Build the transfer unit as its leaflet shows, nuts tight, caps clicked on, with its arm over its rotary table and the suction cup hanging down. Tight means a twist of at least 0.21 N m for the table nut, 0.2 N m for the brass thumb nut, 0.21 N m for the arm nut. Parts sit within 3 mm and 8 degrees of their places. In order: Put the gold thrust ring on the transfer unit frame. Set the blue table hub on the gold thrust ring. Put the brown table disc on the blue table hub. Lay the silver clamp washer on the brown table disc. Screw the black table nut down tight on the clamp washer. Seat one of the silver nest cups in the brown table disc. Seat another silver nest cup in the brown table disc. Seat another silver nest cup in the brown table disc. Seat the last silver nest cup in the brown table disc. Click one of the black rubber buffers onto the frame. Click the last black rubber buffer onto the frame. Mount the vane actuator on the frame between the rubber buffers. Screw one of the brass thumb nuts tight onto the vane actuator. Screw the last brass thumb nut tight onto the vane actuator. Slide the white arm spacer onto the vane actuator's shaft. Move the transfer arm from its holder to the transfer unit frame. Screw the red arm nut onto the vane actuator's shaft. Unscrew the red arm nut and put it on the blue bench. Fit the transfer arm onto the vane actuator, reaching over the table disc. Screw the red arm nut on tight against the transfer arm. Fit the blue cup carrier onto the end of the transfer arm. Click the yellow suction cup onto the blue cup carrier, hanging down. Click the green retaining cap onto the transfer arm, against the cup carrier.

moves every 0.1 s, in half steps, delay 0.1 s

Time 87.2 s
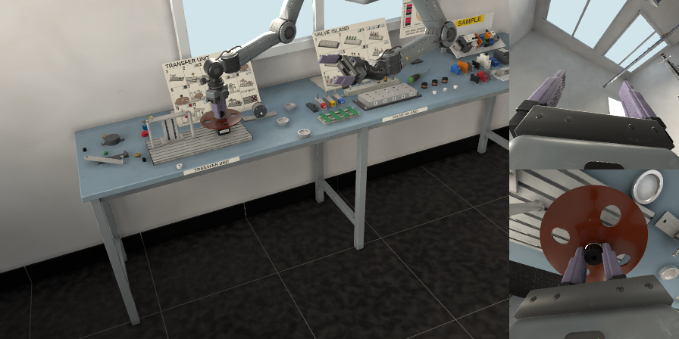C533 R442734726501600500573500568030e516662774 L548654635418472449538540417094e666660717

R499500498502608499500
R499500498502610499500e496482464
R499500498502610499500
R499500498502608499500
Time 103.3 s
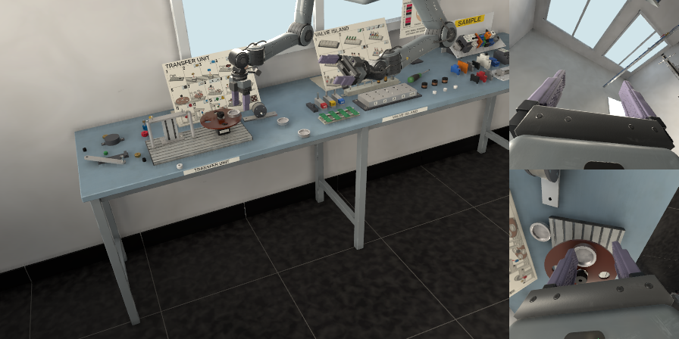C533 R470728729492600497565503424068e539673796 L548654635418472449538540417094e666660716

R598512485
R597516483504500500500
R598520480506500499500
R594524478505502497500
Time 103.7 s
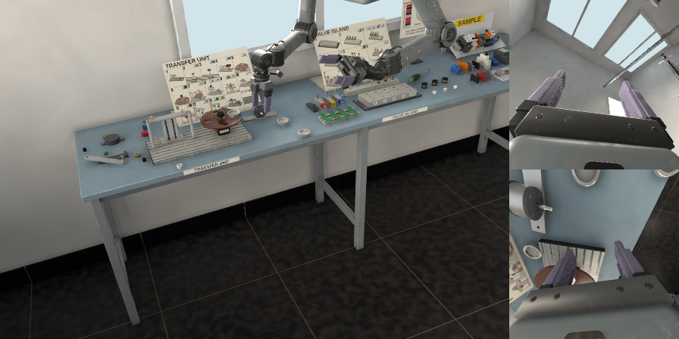C533 R492731725490600500564507424068e541674804 L548654635418472449538540417094e666660716

R593530476504502498500
R590536475503500496500
R588542474500500496500
R587546472498498492500
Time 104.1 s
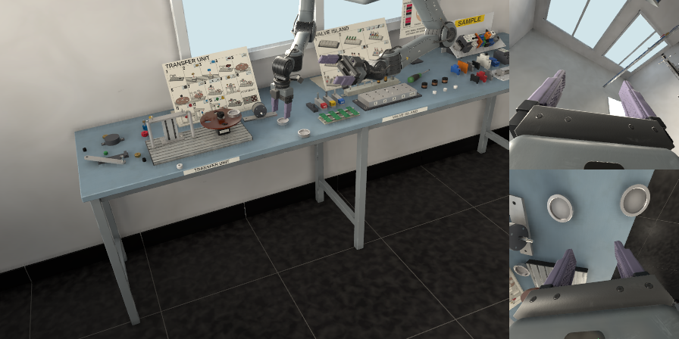C533 R512738720492600503564508423068e544674803 L548654635418472449538540417094e666660717

R583548474497498490500
R567540478496500491500
R547530483496500493500
R527518491497498495500
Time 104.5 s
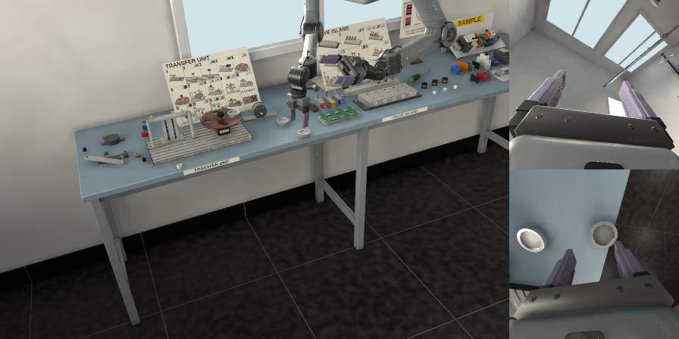C533 R529747715498600501564502423068e553674799 L548654635418472449538540417094e666660717

R513508496
R504504500
R502502499
hold
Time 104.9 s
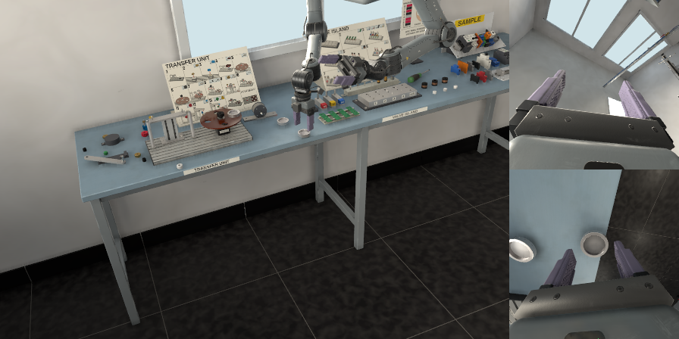C533 R531749714500600500565500424068e554674798 L548654635418472449538540417094e666660717

hold
R500514500
R500530500
R500536500e516498483
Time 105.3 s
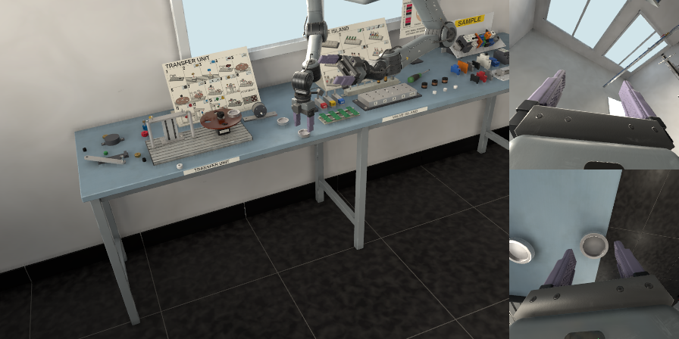C533 R531753714500600500565500424068e555674797 L548654635418472449538540417094e666660717

R498532501
R500522500
R500512500
hold
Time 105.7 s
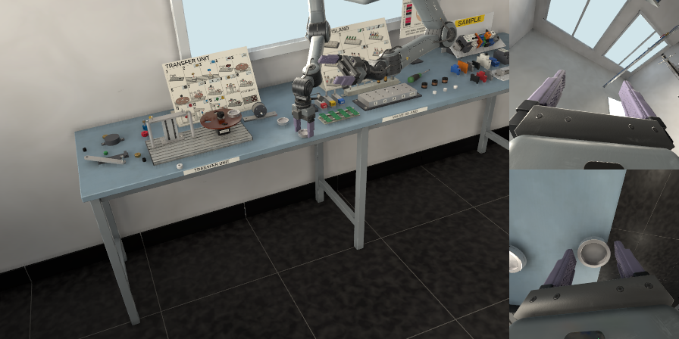C533 R531758714500600500565500424068e557674794 L548654635418472449538540417094e666660717

R500500500
R500500500500500500460
R500500500500500500460
R500500500500500500460
hold
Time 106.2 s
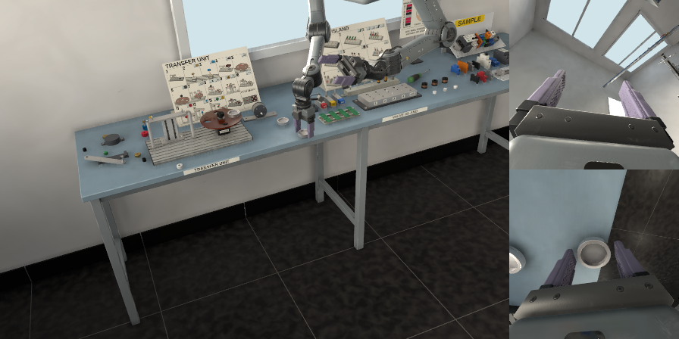C533 R531758714500600500565500424068e557674794 L548654635418472449538540417094e666660717

hold
R500500500500500500460
R500500500500500500490
R500500500500500500490
R500500500500500500490
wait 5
R486478507498504501500
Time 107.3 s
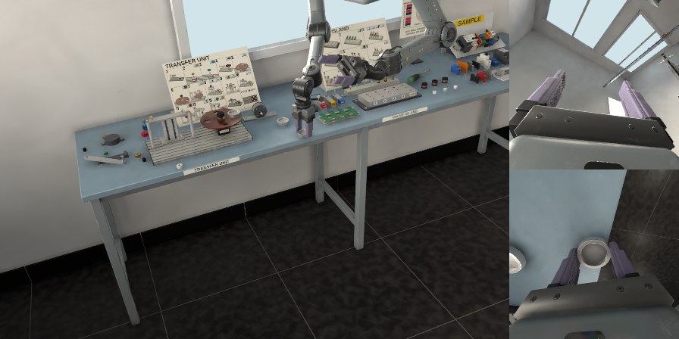C533 R531758714500600500565500424052e557674794 L548654635418472449538540417094e666660717

R467456514497510504500
R438454529494516505500
R417460535492522506500
R404462537494524505500
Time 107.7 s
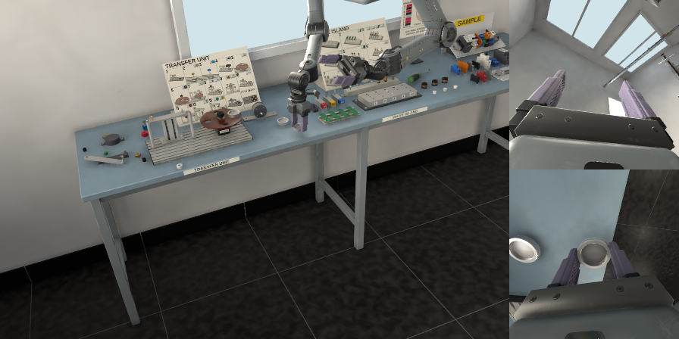C533 R521750718497600497558499418052e556674801 L548654635418472449538540417094e666660716

R402462533495526503500
R403462530495526503500
R402460528496526502500
R403456526497526499500
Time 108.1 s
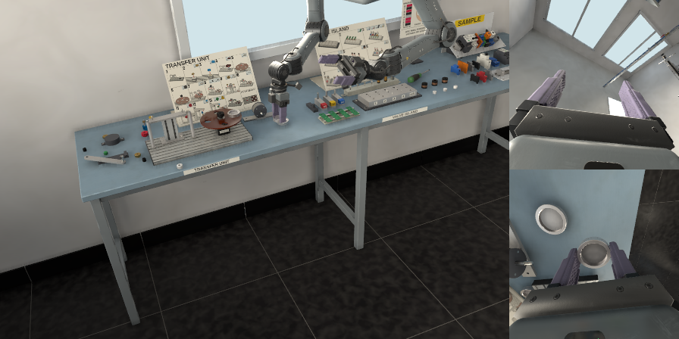C533 R500741726494600493541496409052e554674801 L548654635418472449538540417094e666660716

R402452524499526498500
R404452523502528499500
R404452523502528499500
R404456523502528499500
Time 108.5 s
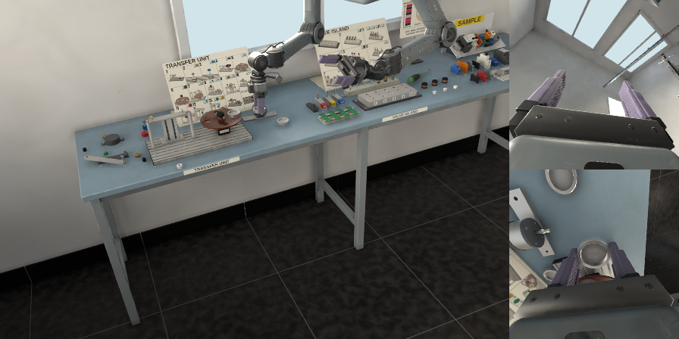C533 R479731731493600494521495402052e544674796 L548654635418472449538540417094e666660717

R402460524504530498500
R400470523505532497500
R397480522505532497500
R398498520504532496500
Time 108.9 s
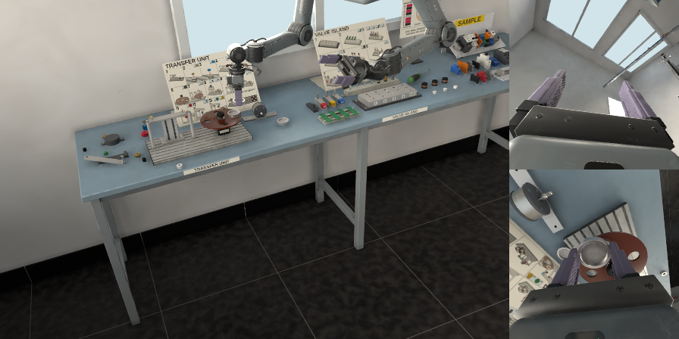C533 R457723736495600498498498400052e529671790 L548654635418472449538540417094e666660717

R404516519502530495500
R426536512500524496500
R452550506500518496500
R479542502
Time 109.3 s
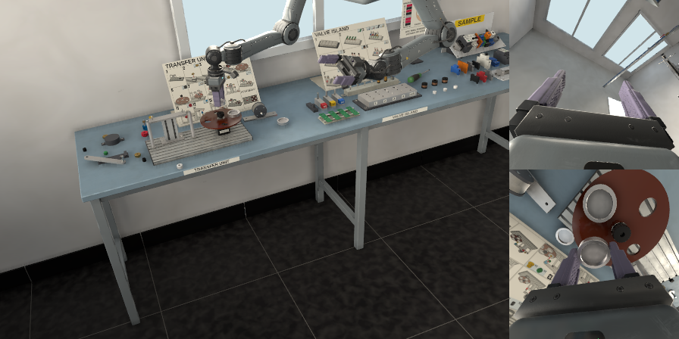C533 R439728740499600500477500403052e517664779 L548654635419472449538540417094e666660717

R494524501500502500500
hold
R502504499
hold
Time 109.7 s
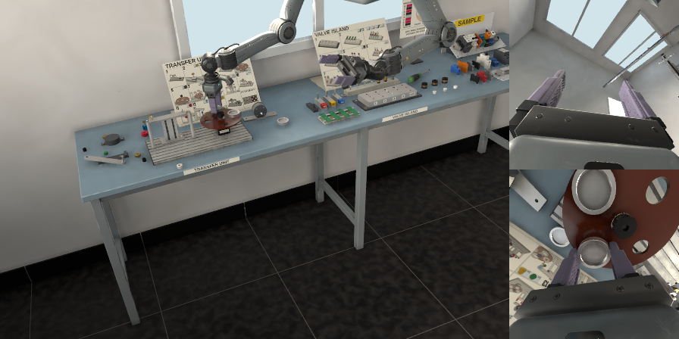C533 R437733740500600500474500403052e516663778 L548654635418472449538540417094e666660717

hold
hold
R500504500
R500508500
R500510500
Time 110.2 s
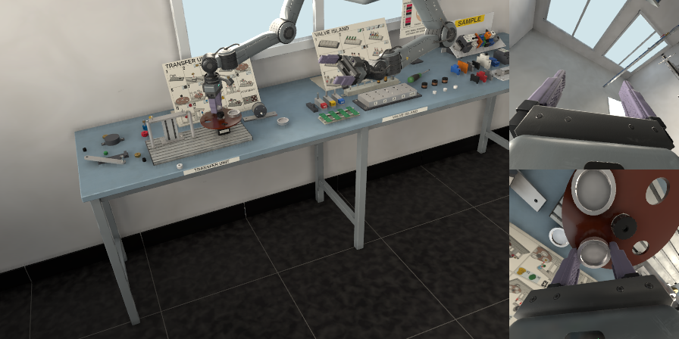C533 R437734740500600500475500403052e516663777 L548654635418472449538540417094e666660716

R500512500
R500510500
R500506500
hold
